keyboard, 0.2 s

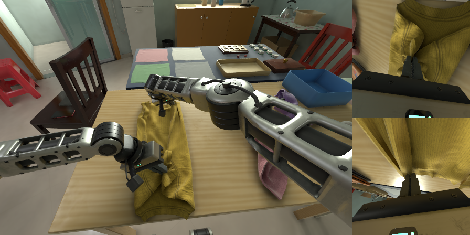R -24 445 534, 24 82 52, -94 33 -8, 3. L -45 439 196, 51 86 4, -86 51 -8, 4. Base. Head -6 46. Camera 1234, 0 72 70, 100 0 0

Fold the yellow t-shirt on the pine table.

R> a2 f3 l1 z2 L> a2 f5 l1 x4
